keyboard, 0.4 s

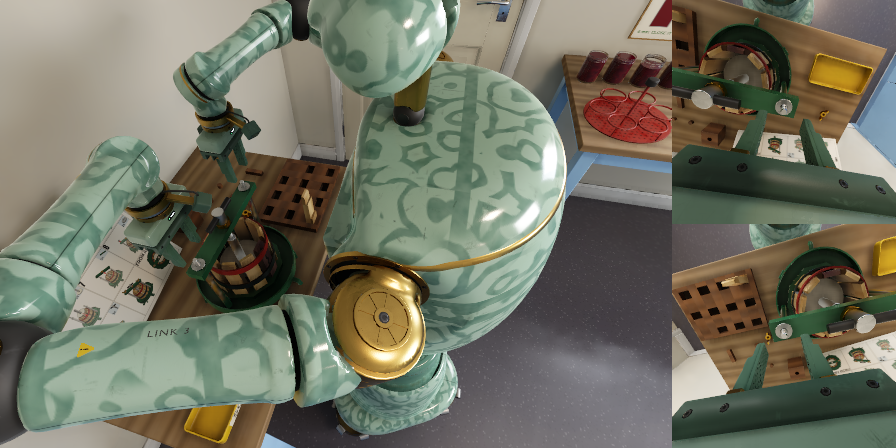R -253 523 554, -1 100 0, -27 0 -96, 45. L -313 523 346, 1 100 0, -27 0 -96, 45. Base. Camera 1628, -5 80 60, 100 6 0

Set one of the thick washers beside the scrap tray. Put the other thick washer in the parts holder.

R> a1 f35 l1 L> f36 w1
